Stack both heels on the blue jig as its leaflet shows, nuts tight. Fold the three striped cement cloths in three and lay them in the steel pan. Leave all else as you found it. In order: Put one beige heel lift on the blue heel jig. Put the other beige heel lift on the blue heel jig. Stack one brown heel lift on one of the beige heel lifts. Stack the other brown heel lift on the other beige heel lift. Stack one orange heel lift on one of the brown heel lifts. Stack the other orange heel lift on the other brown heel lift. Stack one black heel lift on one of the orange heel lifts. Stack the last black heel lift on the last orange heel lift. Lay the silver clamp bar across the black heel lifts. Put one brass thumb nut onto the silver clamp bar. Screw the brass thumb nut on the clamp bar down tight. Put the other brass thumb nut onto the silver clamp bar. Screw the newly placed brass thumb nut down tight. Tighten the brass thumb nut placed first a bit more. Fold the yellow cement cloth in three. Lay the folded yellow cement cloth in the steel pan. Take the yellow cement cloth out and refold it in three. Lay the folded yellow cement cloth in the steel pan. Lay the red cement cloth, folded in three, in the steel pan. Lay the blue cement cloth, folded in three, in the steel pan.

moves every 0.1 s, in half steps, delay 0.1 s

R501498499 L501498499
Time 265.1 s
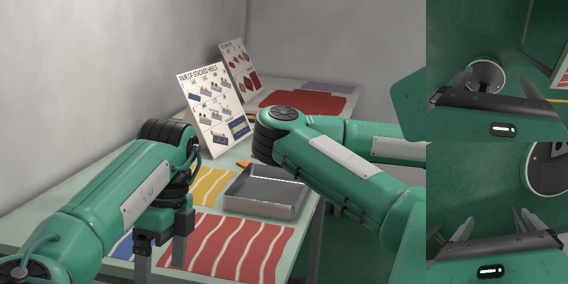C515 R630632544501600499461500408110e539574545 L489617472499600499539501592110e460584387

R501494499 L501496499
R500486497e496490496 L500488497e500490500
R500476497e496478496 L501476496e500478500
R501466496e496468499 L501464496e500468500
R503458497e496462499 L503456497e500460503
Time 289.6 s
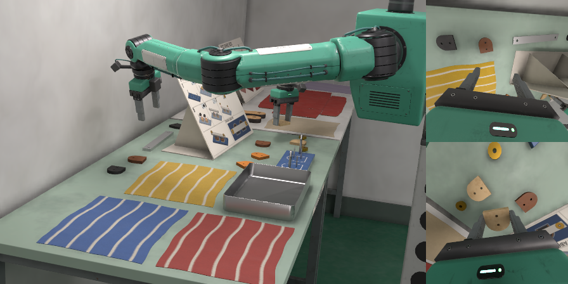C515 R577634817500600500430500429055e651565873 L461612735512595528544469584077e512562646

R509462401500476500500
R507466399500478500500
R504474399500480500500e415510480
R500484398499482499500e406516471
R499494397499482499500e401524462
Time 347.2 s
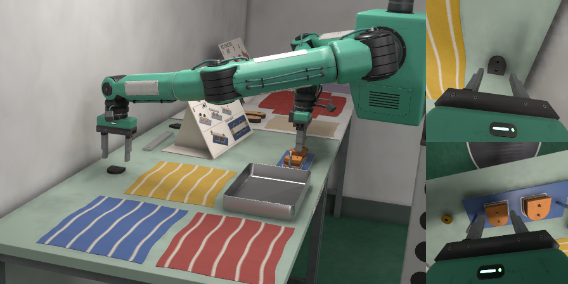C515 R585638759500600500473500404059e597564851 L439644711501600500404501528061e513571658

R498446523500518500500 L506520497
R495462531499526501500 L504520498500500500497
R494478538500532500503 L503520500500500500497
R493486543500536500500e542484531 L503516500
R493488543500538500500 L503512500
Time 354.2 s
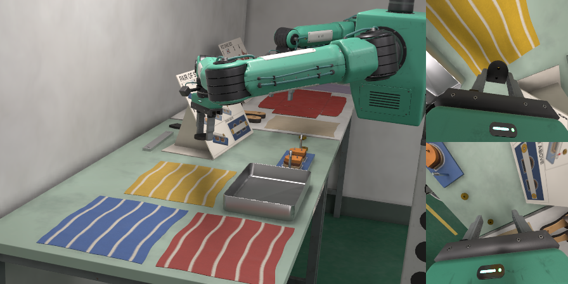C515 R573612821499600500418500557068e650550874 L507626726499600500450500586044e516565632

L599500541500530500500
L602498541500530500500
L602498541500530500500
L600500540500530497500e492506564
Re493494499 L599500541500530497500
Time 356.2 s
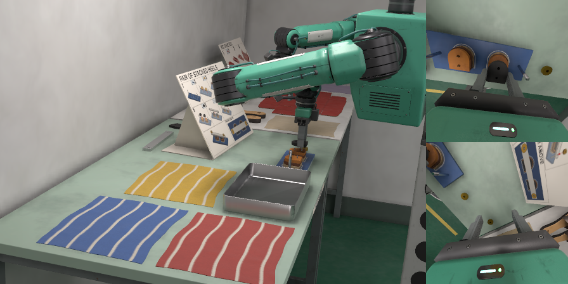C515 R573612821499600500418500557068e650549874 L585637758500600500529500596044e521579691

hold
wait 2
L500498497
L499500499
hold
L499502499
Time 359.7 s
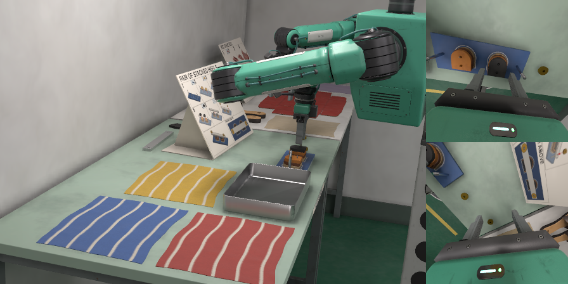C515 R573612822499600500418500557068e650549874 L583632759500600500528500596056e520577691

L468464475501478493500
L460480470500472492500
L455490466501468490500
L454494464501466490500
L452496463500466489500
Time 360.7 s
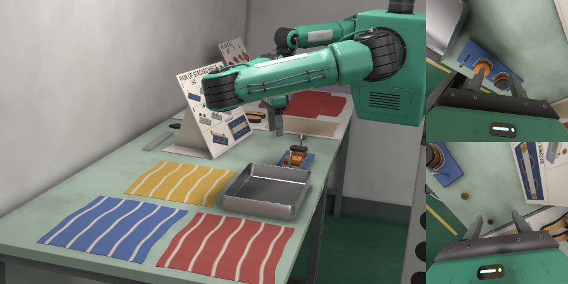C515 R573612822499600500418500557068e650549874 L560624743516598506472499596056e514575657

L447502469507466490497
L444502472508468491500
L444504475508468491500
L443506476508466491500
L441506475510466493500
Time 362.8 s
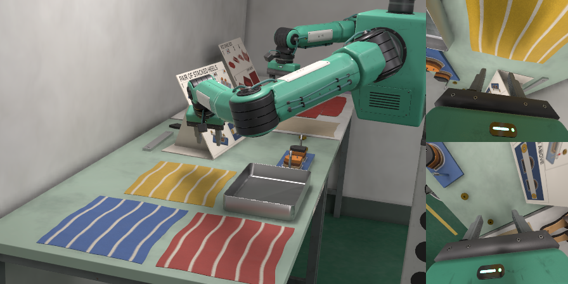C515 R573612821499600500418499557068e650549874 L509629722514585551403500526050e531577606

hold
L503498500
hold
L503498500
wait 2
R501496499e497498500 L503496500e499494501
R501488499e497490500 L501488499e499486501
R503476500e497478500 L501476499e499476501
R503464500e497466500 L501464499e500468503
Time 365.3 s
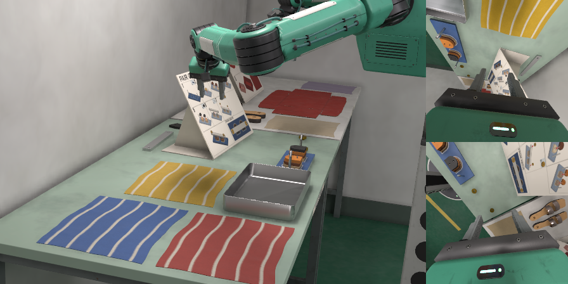C515 R573574821500600500418500557068e650511874 L509590723514585551403500526050e531539606

R503462500e496464499 L501462499e500464503
R503468500e496464499 L501468499e500464503
R501478499e496472499 L501478499e500472503
hold
hold
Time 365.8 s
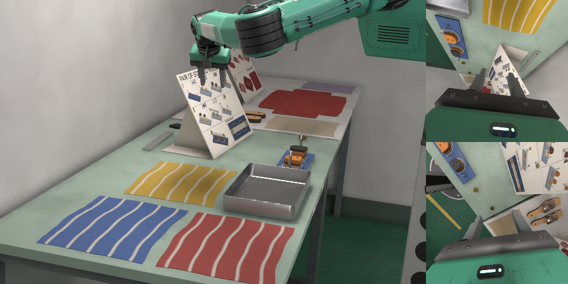C515 R573567821499600500418499557068e650504874 L509584722514585551403500526050e531532606

hold
hold
hold
B501500500
B506500500
B515500500
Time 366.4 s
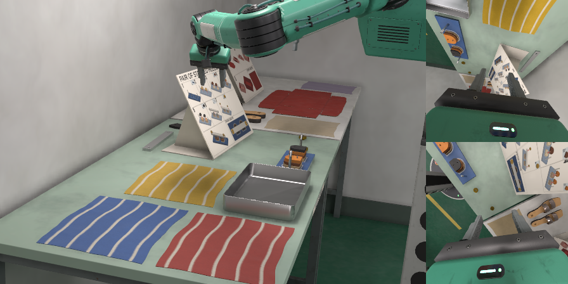C515 R573567821499600500418499557068e650504874 L509584722514585551403500526050e531532606

L499500501 B526500500
B535500500
R496502502 B543500500
B549500499
B553500499
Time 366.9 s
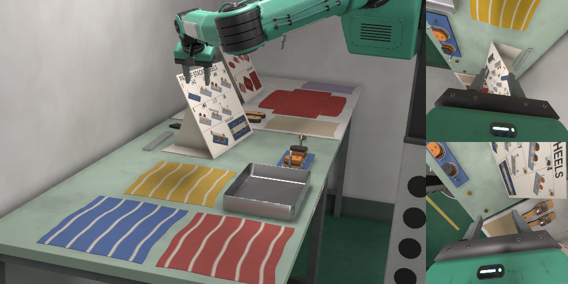C515 R556568828500600500418500557068e631504882 L492584730514585551403500526050e512532615

B553500500
B552500500
B549500500
B544500500
B537500500
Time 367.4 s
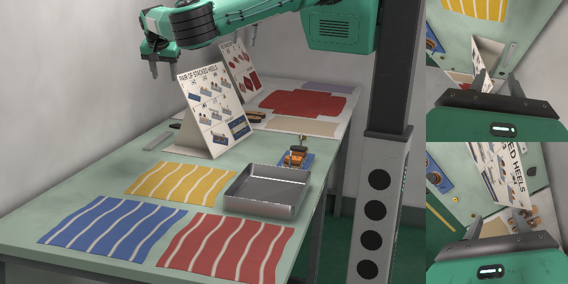C515 R531567839500600500418500557068e607504893 L467584740514585551404500526050e488532625

B528500499
B518500499
B508500500
hold
hold
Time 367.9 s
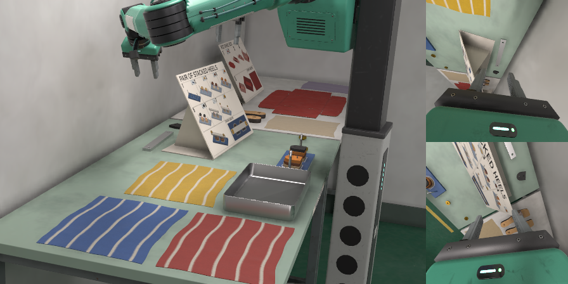C515 R522567843500600500418500557068e600504896 L457584745514585551404500526050e480531628

hold
hold
hold
hold
hold
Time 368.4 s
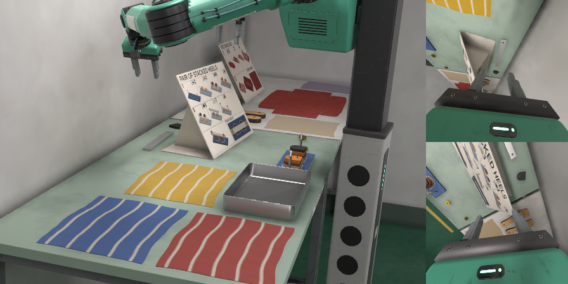C515 R522567843500600500418500557068e599504896 L458584745514585551404500526050e480532628

hold
hold
R489500503 L500508508
R472502506500502500500 L498522520
R451506514 L495542537
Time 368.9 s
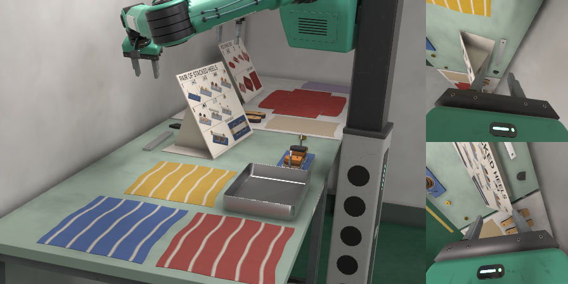C515 R520567844499600500418499557068e597504896 L458585746514585551404500526050e479533630

R433508519500502500500 L496554551
R419508522500504500500 L497564558
R412508524500506500500 L499568559500498500500
R410508525e427502481 L503564558
R413512522500504503500e432502479 L509560555
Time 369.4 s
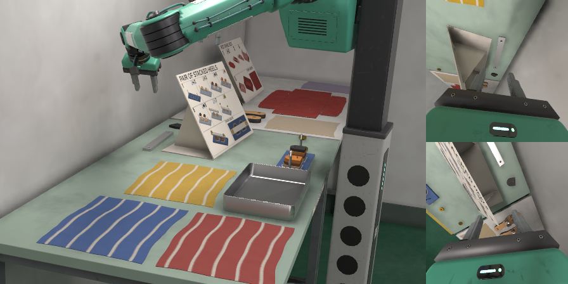C515 R500570850501600500420501560068e581506892 L456601760514585551403500526050e476543645

R423524521500504503500 L513558551
R438542519 L514556549
R458562512501502501500 L514554549
R475576509 L513554551
R487584505 L514554549
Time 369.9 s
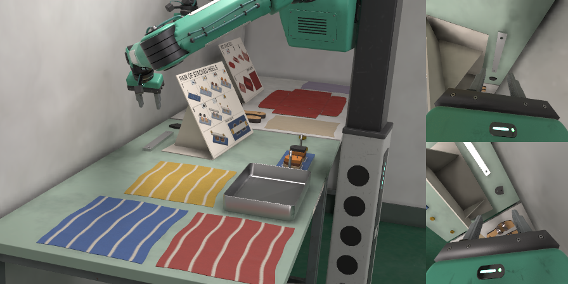C515 R482582854500600500422500562068e569511887 L459617775514585551403500526050e476552660

R494584503 L514554549
R499578501 L513550545
R500574500 L511544541
R501574499 L511534529
R503574497 L508522518
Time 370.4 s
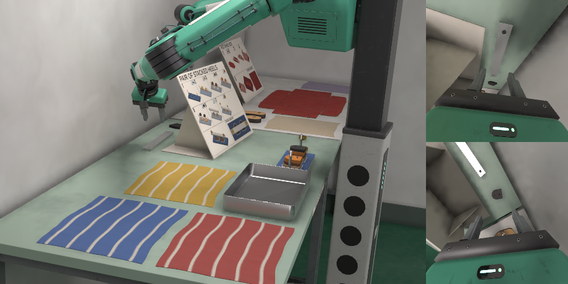C515 R481602855500600500421500562068e566519885 L462630786514585551403500526050e478559671

R501572499e480532484 L503508506
R501570499
R501564499
R501558499
R503544500
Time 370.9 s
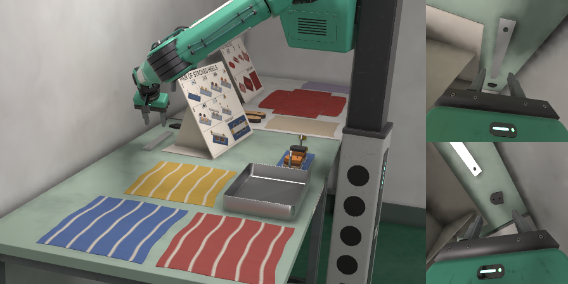C515 R481622855500600499421500562068e563528882 L462633789514585551403500526050e478561674

R501528499
R501510499 L501498499
hold
hold
R501498499
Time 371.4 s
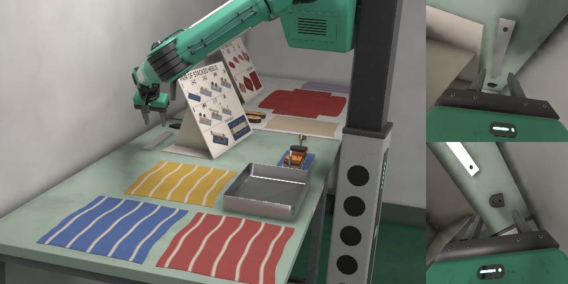C515 R481629855500600500421500562068e562532880 L462633789514585551403500526050e478561674

hold
Re484486496
R501498496e472468495
Re467458494
R500496497e469458492
Re466460490
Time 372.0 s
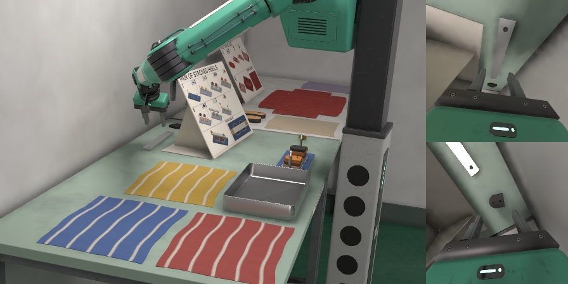C515 R481629855500600500421500562068e559526880 L462633789514585551403500526050e479561674

hold
Re489490495
hold
hold
hold
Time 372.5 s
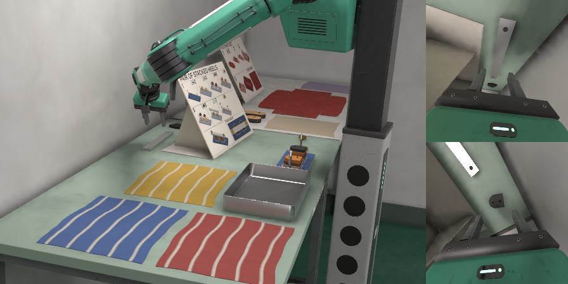C515 R481629855500600500421500562068e555519879 L462633789514585551403500526050e478561674

R500506497 L503504503
R501516496 L503510508500500500497
R503530497 L506520514
R503540497501500499497 L506528520
R503550497 L506536522
R501556496 L508540524
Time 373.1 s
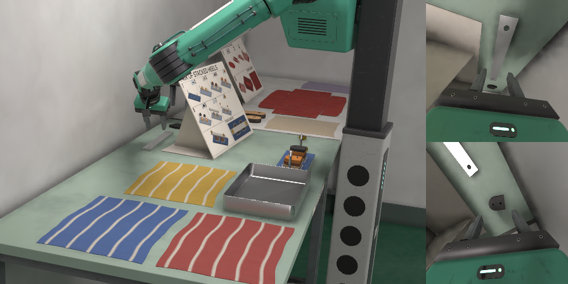C515 R481635855500600500421500562065e553523877 L463637792514585551403500526047e480563678

R500552497501500501500 L508538524
R501544496 L508534521501500501497
R503536497 L508528518
R501530499 L506524514
R501524499 L505518510
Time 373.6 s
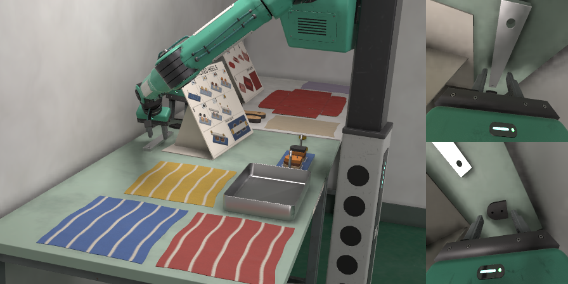C515 R481649854500600500421500562065e550533871 L465648799514585552403500526044e484568688

R501518499 L506516508
R501512499 L503512506
R501506499 L504506504
L504508504
hold
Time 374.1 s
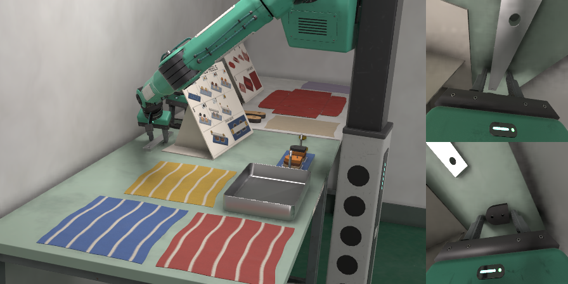C515 R481653854500600500421500562065e550536870 L465651800514585551403500526044e485568691

hold
hold
hold
R500498503
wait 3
R501500499500500500472 L503508506500500500468
hold
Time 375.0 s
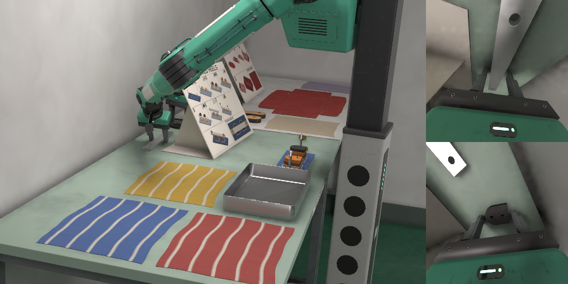C515 R481653854500600500421500562065e550536870 L465651800514585551403500526044e485568691

R500498500 L504508504
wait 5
R501498499
hold
hold
R501494499 L503498500
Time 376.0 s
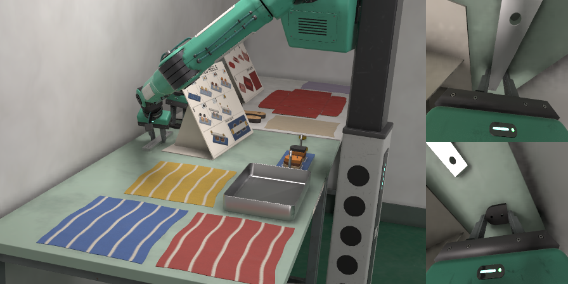C515 R481653854500600500421500562049e550536870 L465651801514585551403500526030e485568691

R501488499 L501488499
R501478499 L501476499
R503470497 L501468499
R503466497 L503464497
R503470494 L500466497
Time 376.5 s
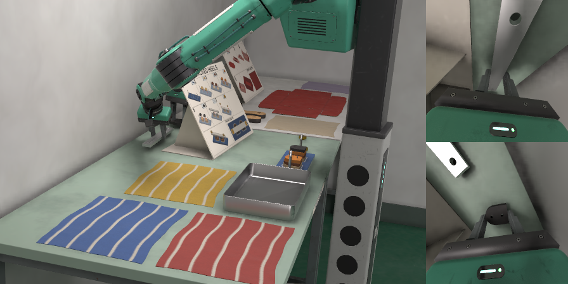C515 R481648854500600500421500562049e551532872 L465645801514585551403500526030e483566689

R500476497 L500474497
R501484499 L501484499
L501490499
L501494499
hold
